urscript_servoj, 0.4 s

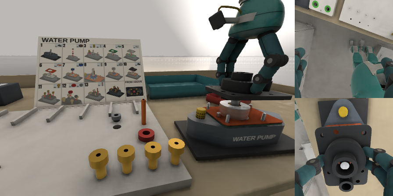R joints 75 103 -57 129 106 -86 70, 327 -346 135, -1 0 -100, 92 -39 -1, 60, tips 0 -38 145, 12 38 147, -12 38 147. L joints 138 85 -82 101 -51 115 -37, 344 276 397, 0 0 -100, 0 -100 0, 126, tips 0 75 145, 12 -74 147, -12 -74 147. Torso joints 472. Base. Head -29 18. Camera 190 -45 187, 83 -45 -31, -48 -88 0
servoj([1.3171, 1.7977, -0.9871, 2.2555, 1.8519, -1.5004, 1.2149]) # right
rq_move(135) # right
set_thumb([0.000, -0.038, 0.145]) # right
set_index([0.012, 0.038, 0.147]) # right
set_middle([-0.012, 0.038, 0.147]) # right
servoj([2.4113, 1.4773, -1.4392, 1.7559, -0.8875, 1.9988, -0.6415]) # left
rq_move(0) # left
set_thumb([0.000, 0.075, 0.145]) # left
set_index([0.012, -0.074, 0.147]) # left
set_middle([-0.012, -0.074, 0.147]) # left
set_torso([0.472])
set_base([0.000, 0.000, 0.0000])
set_head([-0.4989, 0.3193])

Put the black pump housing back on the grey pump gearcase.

servoj([1.2752, 1.7887, -1.0098, 2.2717, 1.8022, -1.4517, 1.2268]) # right
rq_move(165) # right
set_thumb([0.000, -0.010, 0.138]) # right
set_index([0.012, 0.016, 0.142]) # right
set_middle([-0.012, 0.015, 0.142]) # right
set_head([-0.4960, 0.3173])
